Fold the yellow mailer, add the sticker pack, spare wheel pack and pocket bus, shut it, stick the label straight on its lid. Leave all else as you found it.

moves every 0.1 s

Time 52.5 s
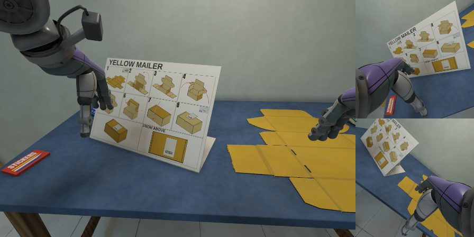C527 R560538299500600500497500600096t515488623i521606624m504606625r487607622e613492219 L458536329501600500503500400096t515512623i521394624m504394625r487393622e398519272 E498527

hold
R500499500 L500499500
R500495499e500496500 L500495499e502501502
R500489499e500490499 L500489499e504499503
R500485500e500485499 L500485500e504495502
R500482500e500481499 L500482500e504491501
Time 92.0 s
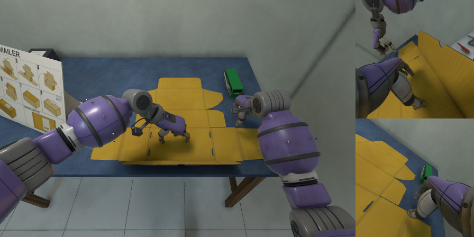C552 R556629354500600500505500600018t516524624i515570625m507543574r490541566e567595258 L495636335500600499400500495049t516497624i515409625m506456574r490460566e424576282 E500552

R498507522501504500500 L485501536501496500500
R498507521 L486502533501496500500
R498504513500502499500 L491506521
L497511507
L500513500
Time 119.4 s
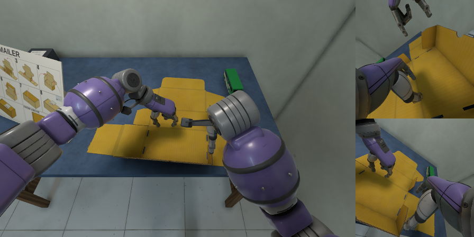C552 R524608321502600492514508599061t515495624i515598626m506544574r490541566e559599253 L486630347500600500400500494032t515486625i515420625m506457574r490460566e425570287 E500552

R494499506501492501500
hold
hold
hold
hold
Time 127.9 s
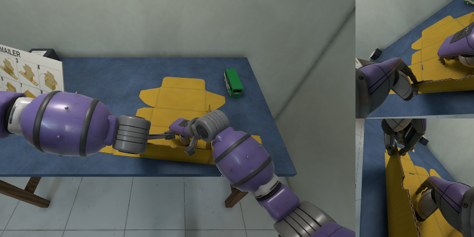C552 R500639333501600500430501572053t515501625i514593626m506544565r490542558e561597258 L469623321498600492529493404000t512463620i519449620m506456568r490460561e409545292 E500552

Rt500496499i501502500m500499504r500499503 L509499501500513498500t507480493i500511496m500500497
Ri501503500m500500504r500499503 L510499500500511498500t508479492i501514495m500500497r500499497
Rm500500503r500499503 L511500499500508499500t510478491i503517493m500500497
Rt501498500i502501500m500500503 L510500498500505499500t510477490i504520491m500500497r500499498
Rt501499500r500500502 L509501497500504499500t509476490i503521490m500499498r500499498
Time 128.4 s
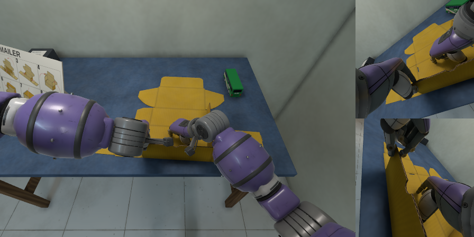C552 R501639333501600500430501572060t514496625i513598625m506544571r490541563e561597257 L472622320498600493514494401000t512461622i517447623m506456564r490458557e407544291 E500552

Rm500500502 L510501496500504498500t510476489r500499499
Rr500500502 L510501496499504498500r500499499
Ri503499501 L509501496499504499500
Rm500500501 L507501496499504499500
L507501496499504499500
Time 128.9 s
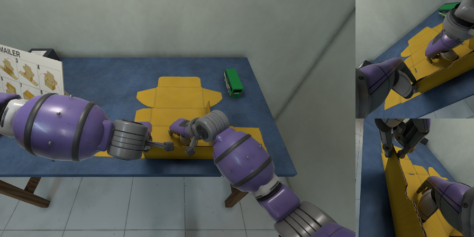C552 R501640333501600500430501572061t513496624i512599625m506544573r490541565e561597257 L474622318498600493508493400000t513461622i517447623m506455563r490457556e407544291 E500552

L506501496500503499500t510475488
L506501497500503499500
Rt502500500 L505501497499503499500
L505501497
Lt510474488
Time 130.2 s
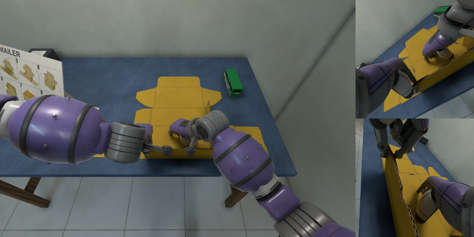C552 R501640333501600500430501572062t513495624i512600625m506544573r490541565e561597257 L475622316498600493503493400000t513464623i517446624m506455563r490457555e406544291 E500552

Lt501501499i500499499
Lt501501499i500499499
Lt501501500i499498500
Lt502509501i499489501m500502503r500501504
Lt502517501i499479501m500503505r500501505
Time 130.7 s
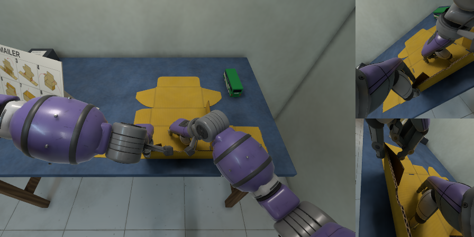C552 R501640333501600500430501572062t514495624i512600625m506544573r490541565e561597257 L476622316499600493503493400010t514472624i516436624m506457565r490458558e407545291 E500552

Lt502523500i499472500m500501507r500501505
Lt501521500i500473500m500500506r500501505
Lt500510500i500489500m500499505r500501505
Lt500502501i500500501m500499504r500501504
Lm500499502
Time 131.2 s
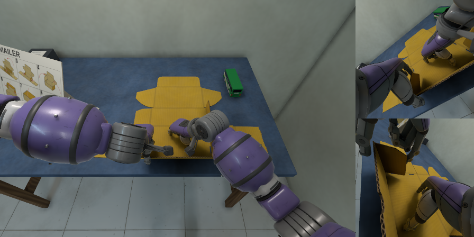C552 R501640333501600500430501572062t514495624i512600625m506544573r490541565e561597257 L476622316499600493503493400044t515493625i515411625m506457574r490460565e407545291 E500552

Lt500499500
Li500502500
hold
L500501501499500500500e502496502
L500501501497500500500t500498500i501503500
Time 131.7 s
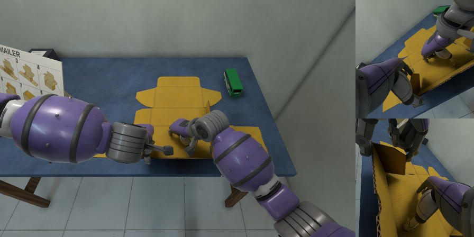C552 R501640333501600500430501572062t514495624i512600625m506544573r490541565e561597257 L476623316499600492503492400042t515492624i515413625m506456574r490460566e407544291 E500552

L500501502497499500500t500491500i501509500m500500498r500500499
L499501502499497500500t500485499i501515499m500500497r500500497
L499501504500497501500t500490500i500509500m500500497
L499501504500497501500t500492499i500506499m500500497r500500497
L499501504500497500500i500503500m500500497r500500497
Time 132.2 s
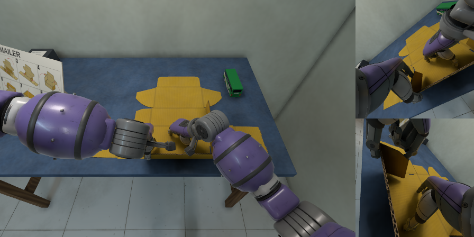C552 R501640333501600500430501572062t514495624i512600625m506544573r490541565e561597257 L475623317498599490508490401024t515480624i516426625m506456570r490460562e408544292 E500552

L497501505500497500500t500497500i500502500m500500497
L496501505499497500500t500499500r500499498
L495501504499497501500t500499500m501500500r500499500
L495501504500497501500m500500502r500500501
L495501505500497500500m500500503r500500502
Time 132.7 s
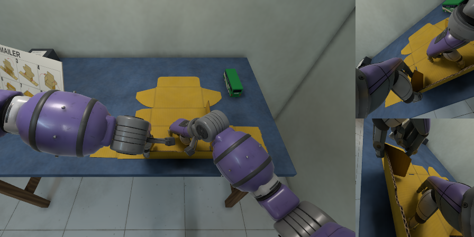C552 R501640333501600500430501572062t514495624i512600624m506544573r490541565e561597257 L473623319498599489514490401023t515480624i516427625m507456569r490459561e408544292 E500552

L494501505500495500500r500500502
L493501504500493501500t500499500i500499500m500500502r500500502
L493501504500491502500m500500502r500501502
L492501504500488502500
L493501503500489501500t499506500i499494500m500500503r500500503
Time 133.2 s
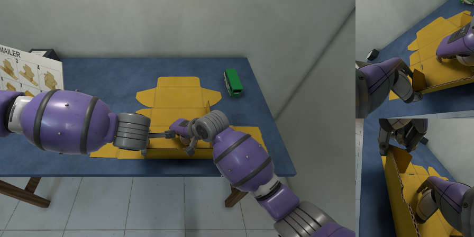C552 R501640333501600500430501572062t514495624i512600625m506544573r490541565e561597257 L470623321498599489530490405024t516481624i515426625m506456572r490460564e408545292 E500552

L495501502500492501500t499513500i499489500e504500503
L495494499500495501500t500515500i500490500e500495502
L494482494t500510500e493490498
L492474490t500501500e488486495
L491472489t500497500e487485494
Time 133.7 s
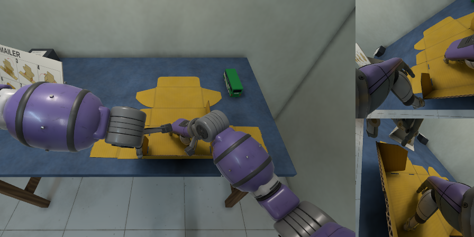C552 R501640333501600500430501572062t514495624i512600625m506544573r490541565e561597257 L467616318498599490536491407044t515495624i515415625m506456574r490459566e406542291 E500552

L489482503500504500500e486487492
L485497528502511499500e484489490
L482509545502516498500e485492489
L481512550503517498500e488496490
L481510552504517498500e492497493
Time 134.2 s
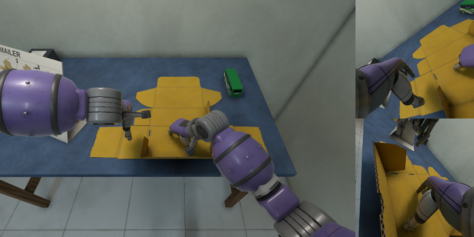C552 R501640333501600500430501572062t514495624i512600625m506544573r490541565e561597257 L458615335498600494513494401041t515492624i515415625m506456574r490459566e399537286 E500552

L480511551503517498500e496498497
L480512551503517498500e500499500
L480512551504517498500e505501505
L485509539503513498500e506501506
L492505519502506499500e503501503
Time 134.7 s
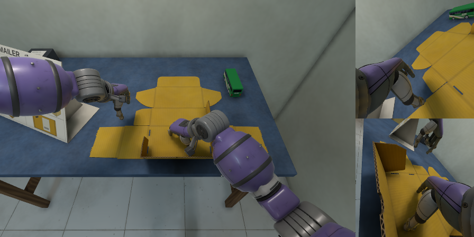C552 R501640333501600500430501572062t514495624i512600625m506544573r490541565e561597257 L449620358500600499487498401041t515492624i515415625m506456574r490459566e399536287 E500552

L498501506
hold
L500501501
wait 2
L500502502
hold
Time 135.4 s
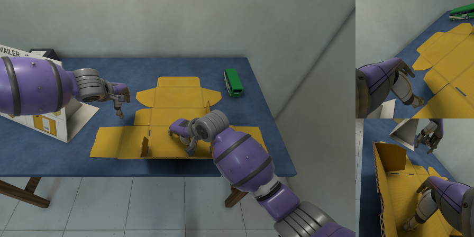C552 R501640333501600500430501572062t514495624i512600624m506544573r490541565e561597257 L449620359500600500486500401041t515492624i515415625m506456574r490459566e400536288 E500552

hold
hold
L498514506500494500500t500495500i500506500
L496527511500488500500t500489500i500512500
L495531513500485500500t500489500i500513500
L495530512500485500500t500490500i500505500
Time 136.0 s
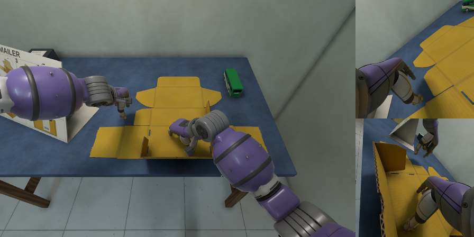C552 R501640333501600500430501572062t514495624i512600624m506544573r490541565e561597257 L448629363500600500501500400027t515483624i515426625m506456574r490459566e405543290 E500552

L498524507501490500500t500493500i500504500
L502519503502494500500t501496499i501507499m500500499r500500499
L504516501t500501500i500501500m499500500r500501500
L504515501501497500500t500497500i500502500e510508503
L505510501501496500500t501486497i501512497m500500498r500500498
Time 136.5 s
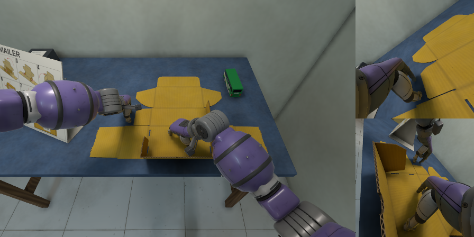C552 R501640333501600500430501572062t514495624i512600624m506544573r490541565e561597257 L449639365500600501513501401019t515477624i516431625m506456574r490460566e411550292 E500552

L505503501500496500500t500498500i500501500m501500500r500499500
L506502500500497500500t500504501i499496501m500500501r500500501
L506501501500497500500
hold
L501502500t500504500
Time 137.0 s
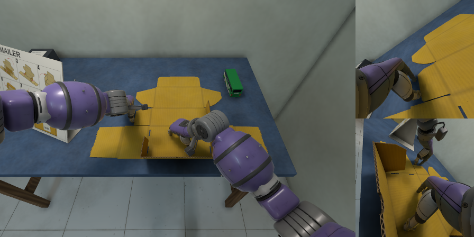C552 R501640333501600500430501572062t514495624i512601624m506544573r490541565e561597257 L451640365500600502519501402015t514474624i515431625m506456574r490460566e413552293 E500552

Lt501504501
hold
Lt501505501
L501502500
L502502501499500500500t502506501
L501501501494500499500
L501500502489500498500
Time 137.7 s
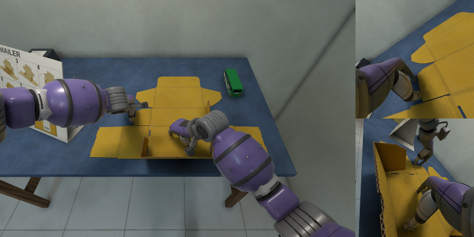C552 R501640333501600500430501572062t514495624i512601624m506544573r490541565e561597257 L452640365501600496519496402018t513477625i515430625m506456574r490460566e414551294 E500552

L501500503488501498500
L502500502489502498500t504503500
L502500501492503496500i500499500
L503500501494505495500
L502501501497507495500t505502501
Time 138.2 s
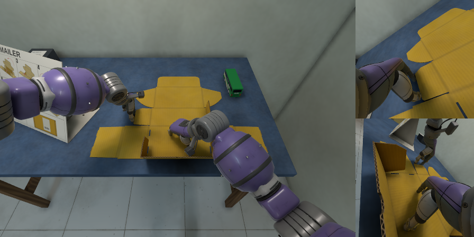C552 R501640333501600500430501572062t514495624i512600624m506544573r490541565e561597257 L452639365505598480512480403019t513478624i515430625m506456574r490460566e418549296 E500552

L502501501499508495500
L501501500500509494500t504500500i500501500
L501501500500509494500t502493499i501506499m500500499r500500499
L501501501501508493500t501489498i501511498m500500497r500500497
L501501501501507492500
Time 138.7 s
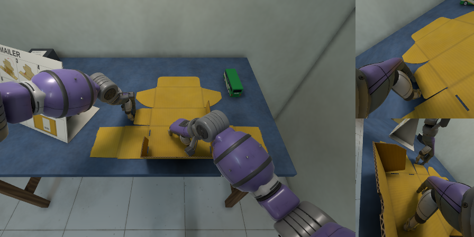C552 R501640333501600500430501572062t514495624i512600625m506544573r490541565e561597257 L452639365513597480495480402010t516470623i515434625m506457572r490460564e415551294 E500552

L501501500501506491500t499505501i500498501m500500501r500500501
L501501499501506491500i500495501
L501500500502504491500i500495501
L502500501503502490500
L502500501503501490500i501497500
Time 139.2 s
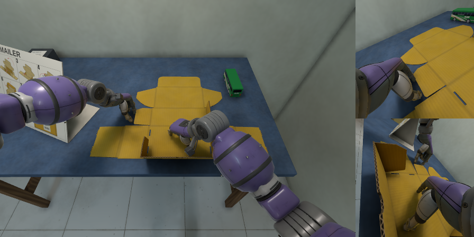C552 R501640333501600500430501572063t514495624i512601624m506544573r490541565e561597257 L451639365527595482486485402018t515476625i514430626m506457574r490460566e411555290 E500552

L502500500503501490500
L502500500503500490500
L503499500502498489500
L503498501501497489500
L504499501501497490500
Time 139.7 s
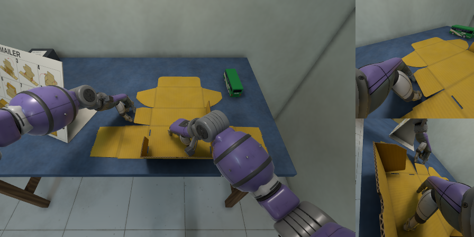C552 R501640333501600500430501572063t514495624i512601624m506544573r490541565e561597257 L451638365543589486487491401018t515477625i515430625m506456574r490460566e408560285 E500552

L504499500501497490500i502498501
L505498500501497490500
L505498500501497490500i501499501
L504499500501497491500
L503500500501498494500
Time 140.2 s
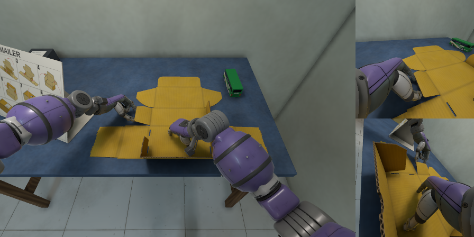C552 R501640333501600500430501572063t514495624i512601624m506544573r490541565e561597257 L453636365559580492493495400019t515477625i516429626m506456574r490460566e407565281 E500552

hold
Li500501500
hold
L502499501500500499500
L505494501502497496500e495498497
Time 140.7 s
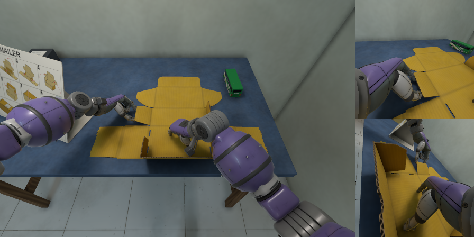C552 R501640333501600500430501572063t514495624i512601624m506544573r490541565e561597257 L454636365561579493494496400019t515477625i515429626m506456574r490460566e407566280 E500552

L509489502504494494500e491497494
L515488502503496499500i500501499e491487502
L518490501501499506500i500501499e494473514
L515492502500500509500e499466520
L510495502500500510500e503467520
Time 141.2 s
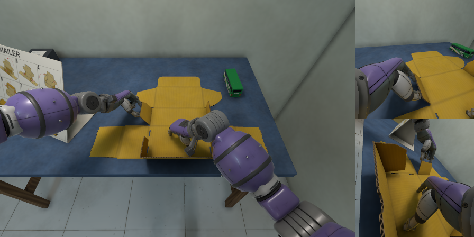C552 R501640333501600500430501572063t514495624i512601624m506544573r490541565e561597257 L460630365558581499499500400018t515477625i515431625m506456574r490460566e403556284 E500552

L507497500500500509500e505474516
L508497500500500509500e504488508
L511497501499500513500t501499499i500499500e504502502
L513497501500499516500
L515496502500499518500
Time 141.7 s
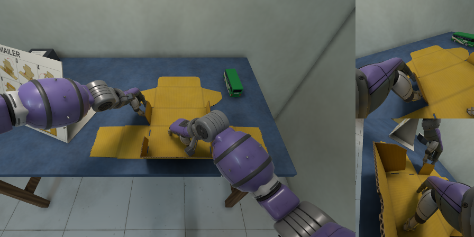C552 R501640333501600500430501572063t514495624i512601624m506544573r490541565e561597257 L466629365535594500499500400018t515476624i515430625m506456574r490460566e406551288 E500552

L515497502500500519500
L517498502500500519500
L520500501500500518500i499500501
L522504501500500515500
L523509501500500511500t500500501
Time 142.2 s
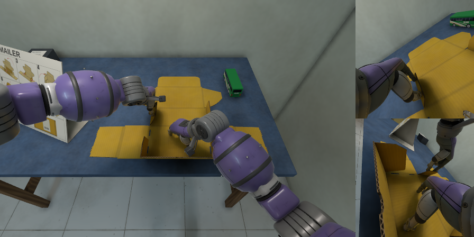C552 R501640333501600500430501572063t514495624i512601624m506544573r490541565e561597257 L475629365505600500499500400018t515476624i515430626m506457574r490460566e418551295 E500552

L522515501500500507500t501500501e529506509
L519519500
L514517500499500501500
L508515500499500501500
L504513501i500501499
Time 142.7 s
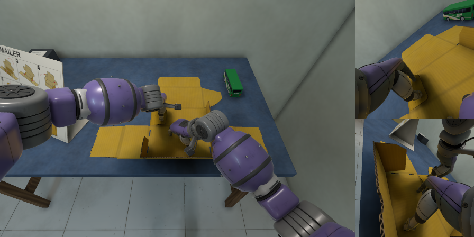C552 R501640333501600500430501572063t514495624i512601624m506544573r490541565e561597257 L483637365500600500499500400018t516476625i515430626m506457574r490460566e429556298 E500552

L502512501
L501511500t500499500
L499511499
Lt502498500i501499500
L498510499
L494500499
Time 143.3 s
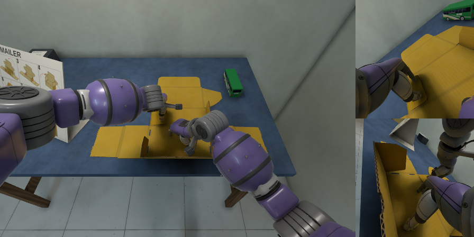C552 R501640333501600500431501572062t514495624i512601624m506544573r490541565e561597258 L483638366500600500499500400019t514477624i515430625m506456574r490460566e431557298 E500552

L489488500t502498500i500500501
L482479502501500498500
L477478502501500495500t500501500e471484495
L475487501500500491500
L476494501499500486500
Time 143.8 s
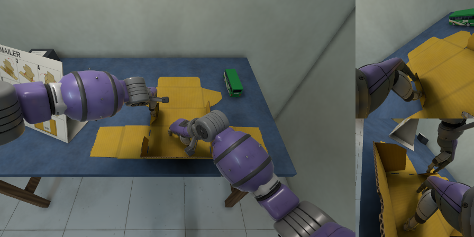C552 R501640333501600500430501572063t514495624i512601624m506544573r490541565e561597257 L474629365507600501499501400018t515476624i515430626m506456574r490460566e418551295 E500552

L478499500499500483500
L482501501499500482500
L484503501499500482500
L484504501500500483500
L490503501501500489500
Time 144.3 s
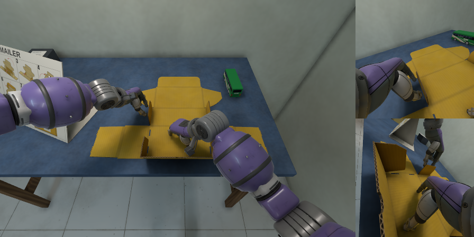C552 R501640333501600500430501572063t514495624i512601624m506544573r490541565e561597257 L465629365539592499499500400018t515477624i515430626m506456574r490460566e406552288 E500552

L496502501
hold
hold
L493486501e493487500
L487471501e485477498
